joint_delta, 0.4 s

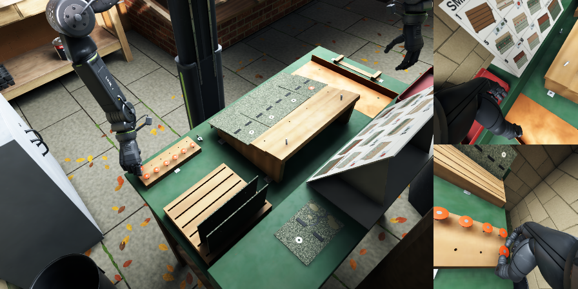R joints 35 81 -112 87 -37 -31 158, 262 -549 853, 0 0 -100, 86 -50 0, 9, tips 15 24 91, 15 54 92, 5 37 62, -8 34 55, -18 33 50. L joints 55 33 -46 56 62 -74 -8, 616 279 1037, -34 0 -94, -88 34 32, 60, tips 12 -3 105, 18 -75 105, 3 -76 105, -10 -76 102, -23 -76 91. Torso joints 925. Base. Camera 892 -677 1625, -53 38 -76, 65 75 -8

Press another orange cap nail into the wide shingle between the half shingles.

R505513501516506500487491t500503498i500496498m500500496r500500498l500500498 L500500500500500500500499t500499500i500500500m500500500r500500500l500499500 B500500500
